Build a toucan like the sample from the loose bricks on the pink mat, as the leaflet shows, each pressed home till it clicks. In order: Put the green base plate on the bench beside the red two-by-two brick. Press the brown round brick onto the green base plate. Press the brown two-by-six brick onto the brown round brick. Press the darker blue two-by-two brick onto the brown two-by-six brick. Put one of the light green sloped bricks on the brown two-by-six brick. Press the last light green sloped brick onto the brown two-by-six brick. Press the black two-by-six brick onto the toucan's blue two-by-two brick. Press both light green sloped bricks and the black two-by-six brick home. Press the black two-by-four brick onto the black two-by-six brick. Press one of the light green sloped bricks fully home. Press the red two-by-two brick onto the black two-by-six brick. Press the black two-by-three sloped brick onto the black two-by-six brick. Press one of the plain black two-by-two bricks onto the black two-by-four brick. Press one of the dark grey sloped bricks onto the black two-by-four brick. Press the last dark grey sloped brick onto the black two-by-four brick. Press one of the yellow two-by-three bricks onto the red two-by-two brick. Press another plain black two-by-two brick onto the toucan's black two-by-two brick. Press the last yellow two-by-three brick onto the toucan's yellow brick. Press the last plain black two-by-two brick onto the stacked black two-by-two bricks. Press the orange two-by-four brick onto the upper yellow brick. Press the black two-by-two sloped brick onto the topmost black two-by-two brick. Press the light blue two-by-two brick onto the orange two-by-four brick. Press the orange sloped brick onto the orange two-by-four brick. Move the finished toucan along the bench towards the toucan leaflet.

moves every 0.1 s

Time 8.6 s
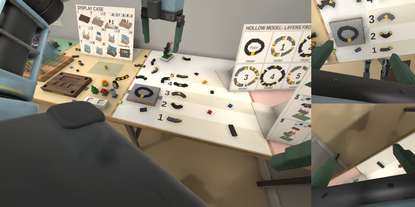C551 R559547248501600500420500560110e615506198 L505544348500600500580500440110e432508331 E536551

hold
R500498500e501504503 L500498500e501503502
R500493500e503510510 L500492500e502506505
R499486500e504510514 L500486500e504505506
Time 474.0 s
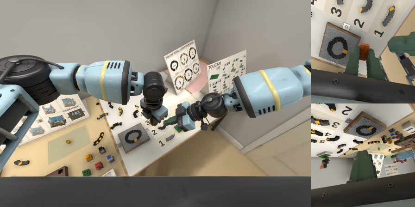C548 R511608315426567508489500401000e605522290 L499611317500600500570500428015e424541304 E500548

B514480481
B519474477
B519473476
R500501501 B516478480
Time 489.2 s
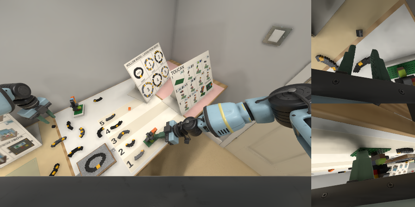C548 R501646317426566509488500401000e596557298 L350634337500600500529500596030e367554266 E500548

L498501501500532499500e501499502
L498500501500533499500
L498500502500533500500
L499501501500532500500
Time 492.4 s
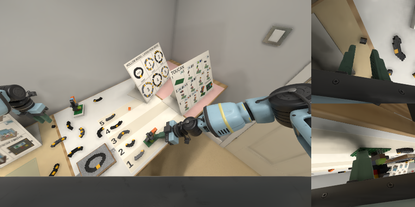C548 R501646317426566509488500401000e596557298 L345635335500600500600500507030e366555265 E500548

L500517501
L499517501500499500500
L500518501
L500517500
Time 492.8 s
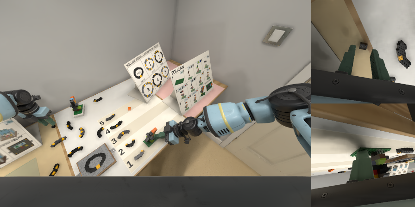C548 R501646317426566509488500401000e596557297 L345643335500600500600500508030e369559267 E500548

L499516500
L500515501
L500509501
hold
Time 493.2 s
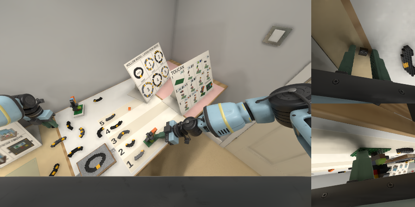C548 R501646317426566509488500401000e596557297 L345648335500600500600500507030e371562269 E500548

hold
hold
L500501501500500500470
hold
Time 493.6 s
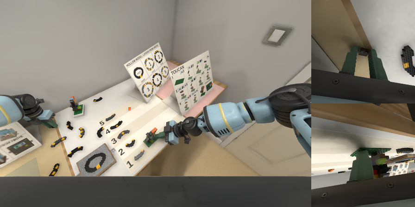C548 R501646317426566509488500401000e596557297 L345649335500600500600500508016e371562269 E500548

hold
hold
L500498500
L500484500
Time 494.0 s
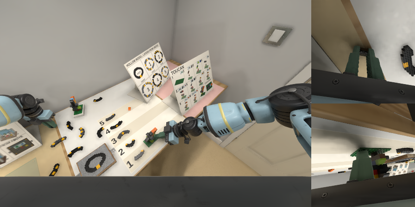C548 R501646317426566509488500401000e596557297 L345647335500600500600500508015e370562269 E500548

L500468501
L502456500500503500500e487474487
L507452499500506500500
L522458497500508500500
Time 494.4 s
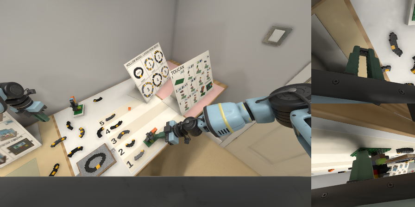C548 R501646317426566509488500401000e596557297 L348628334499600501600500502015e365552263 E500548

L539469495499509499500
L549482494499509500500
L554491493499509500500
L556497493499509499500e499495498
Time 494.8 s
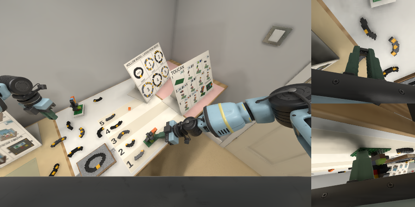C548 R501646317426566509488500401000e596557297 L369621331499600500599501488015e361548257 E500548

L555499493500508499500e501495503
L556500494500508499500
L556501493500509499500
L555501493500509500500
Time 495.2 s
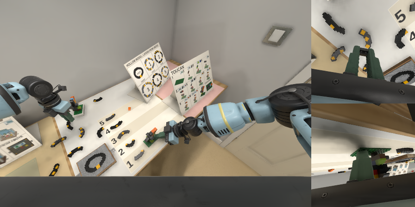C548 R501646317426566509488500401000e596557297 L393621328500600501597500475015e362547259 E500548

L555501493499509500500
L555501494499509500500e511498520
L555501493500509499500e514498523
L555500493500509499500e516499524
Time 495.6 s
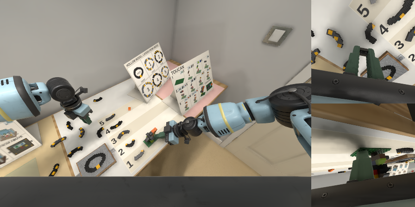C548 R501646317426566509488500401000e596557297 L417621324500600500593500462015e367546267 E500548

L555500493500508500500e520501527
L555500494500508500500e523501529
L555501493500509499500e526501529
L555501493500509499500
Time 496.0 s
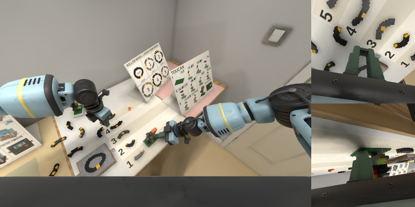C548 R501646317426566509488500401000e596557298 L442621321500600501587500451015e377547279 E500548

L555500494500509500500
L555501493499509500500
L556500493500509500500e539502528
L556500493500509499500e542500527
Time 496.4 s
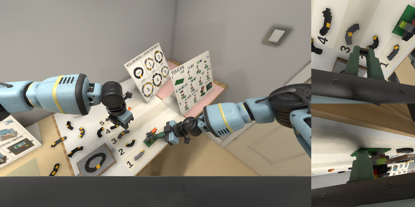C548 R501646317426566509488500401000e596557297 L466621318499600500580501439015e392548292 E500548

L555500494500509499500
L554500494500508500500
L553500494500508500500
L543501494500507500500
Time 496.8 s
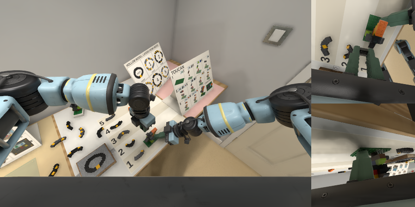C548 R501646317426566509488500401000e596557297 L489620314499600500571500430015e412549301 E500548

L531500496500505499500e528500507
L516500499
hold
L499501500500500500500
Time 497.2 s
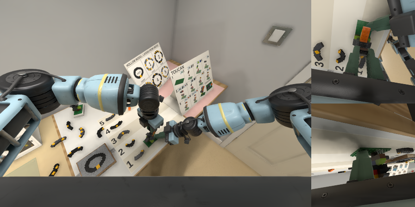C548 R501646317426566509488500401000e596557297 L495621314500600500569500428015e420550303 E500548

hold
L499501501
L500505501
L500510501
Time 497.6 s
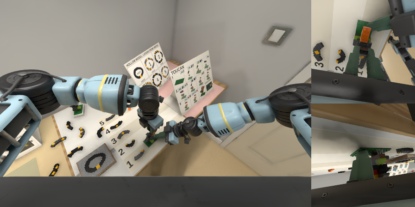C548 R501646317426566509488500401000e596557297 L495622314500600500569500428015e420550303 E500548

L499512501
L499513501
L500512501500499500500
L500511500
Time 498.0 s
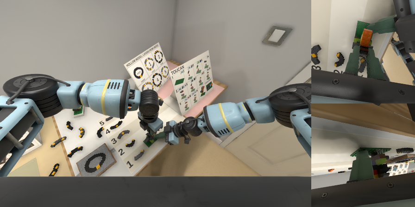C548 R501646317426566509488500401000e596557297 L495627314500600500570500429015e420553303 E500548

hold
L500502501
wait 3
L500501501
L501502502
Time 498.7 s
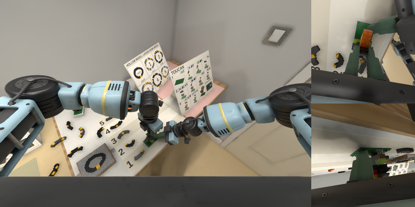C548 R501646317426566509488500401000e596557297 L495628314500600500570500429015e420554303 E500548

L501501502
hold
L499501501
L498501501
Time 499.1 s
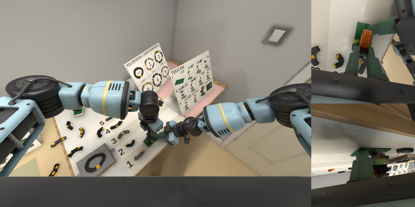C548 R501646317426566509488500401000e596557297 L495628314500600500570500428015e421554303 E500548

L498500500
L499501499
hold
L500501499
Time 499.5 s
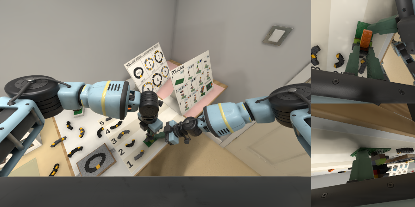C548 R501646317426566509488500401000e596557297 L494628314500600500570500429015e420554303 E500548

L501501499
L502501500
L501501502
hold
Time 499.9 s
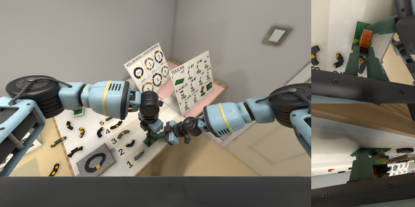C548 R501646317426566509488500401000e596557297 L495628314500600500570500428015e421554303 E500548

L499501502
hold
L499501501
L499501500
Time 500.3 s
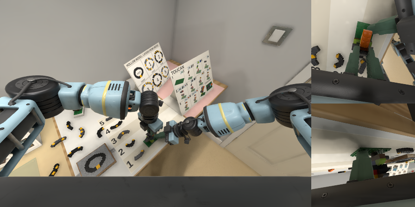C548 R501646317426566509488500401000e596557297 L495628314500600500570500428015e420554303 E500548

hold
L500501500
hold
L501501500
hold
L500501501
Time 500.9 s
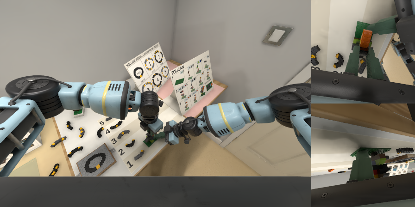C548 R501646317426566509488500401000e596557297 L495628314500600500570500428015e420554303 E500548

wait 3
L499502500
L499503500
L499504500
L499505500
hold
hold
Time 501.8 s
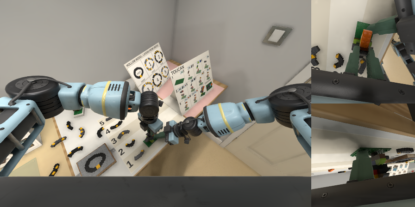C548 R501646317426566509488500401000e596557298 L495628314500600501570500428015e420554303 E500548

L498507500499499501500
L498508499
L498508499
L498509499
hold
L498509499499500501500
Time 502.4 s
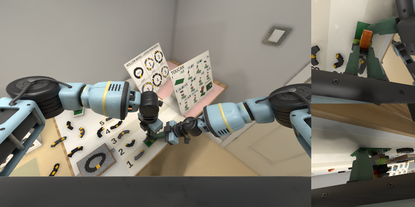C548 R501646317426566509488500401000e596557298 L495628314500600500570500429015e420555303 E500548

hold
hold
L499505500500500500500
L500501500500500500510
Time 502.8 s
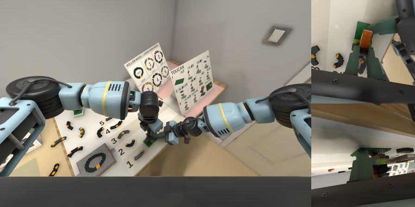C548 R501646317425566509488500401000e596557297 L495628314500600500570500429015e420555303 E500548

L500500501
hold
hold
L500499500
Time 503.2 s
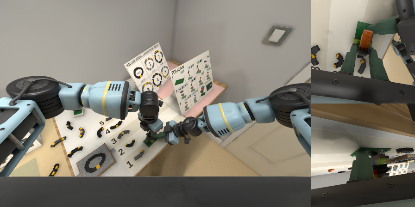C548 R501646317426566509488500401000e596557297 L495628314500600500570500429025e420555303 E500548

L500494500
R501505499 L498489500
R501502499 L486489500500498500500
R503497499 L471491500500496500505
